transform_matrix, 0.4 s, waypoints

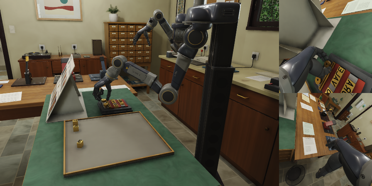R 339 -401 312, 0 0 -100, 97 -26 0, 96, tips 15 -12 123, 21 106 124, 4 106 125, -13 107 122, -28 104 102. L 535 101 51, -6 1 -100, -99 14 6, 29, tips 18 -27 124, 25 -70 125, 6 -71 125, -10 -40 63, -22 -39 56. Base. Camera 298 1156 446, 3 -95 -32, -100 -4 2
right matrix: 0.255 0.967 -0.002 0.339 0.967 -0.255 -0.004 -0.401 -0.004 -0.001 -1.000 0.312; gripper: 0.096; thumb: 0.015 -0.012 0.123; index: 0.021 0.106 0.124; middle: 0.004 0.106 0.125; ring: -0.013 0.107 0.122; little: -0.028 0.104 0.102
left matrix: -0.143 -0.988 -0.062 0.535 -0.990 0.143 0.005 0.101 0.004 0.062 -0.998 0.051; gripper: 0.029; thumb: 0.018 -0.027 0.124; index: 0.025 -0.070 0.125; middle: 0.006 -0.071 0.125; ring: -0.010 -0.040 0.063; little: -0.022 -0.039 0.056
base: 0.000 0.000 0.000

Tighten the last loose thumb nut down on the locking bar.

right matrix: 0.255 0.967 -0.003 0.340 0.967 -0.255 -0.004 -0.401 -0.005 -0.002 -1.000 0.312
left matrix: -0.117 -0.991 -0.062 0.528 -0.993 0.117 0.005 0.107 0.002 0.062 -0.998 0.072; gripper: 0.041; thumb: 0.015 -0.018 0.124; index: 0.023 -0.075 0.125; middle: 0.006 -0.074 0.125; ring: -0.010 -0.040 0.066; little: -0.022 -0.040 0.058
